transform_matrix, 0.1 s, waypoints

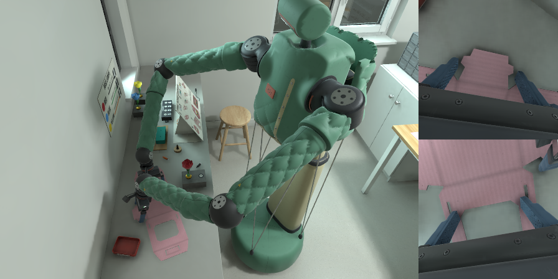R 694 -261 16, 5 34 -94, 99 -15 0, 110. L 807 -169 19, 30 -5 -95, -15 -99 0, 103. Base. Camera 883 675 1244, -36 -62 -69, -86 51 -1
right matrix: 0.137 0.989 0.052 0.694 0.927 -0.147 0.345 -0.261 0.349 0.001 -0.937 0.016; gripper: 0.110
left matrix: 0.940 -0.153 0.305 0.807 -0.146 -0.988 -0.046 -0.169 0.308 -0.001 -0.951 0.019; gripper: 0.103
base: 0.000 0.000 0.000

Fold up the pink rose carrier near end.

right matrix: 0.134 0.989 0.055 0.694 0.929 -0.145 0.340 -0.261 0.344 0.005 -0.939 0.011
left matrix: 0.981 -0.152 0.123 0.813 -0.152 -0.988 -0.014 -0.169 0.123 -0.005 -0.992 0.014
base: 0.000 0.000 -0.001
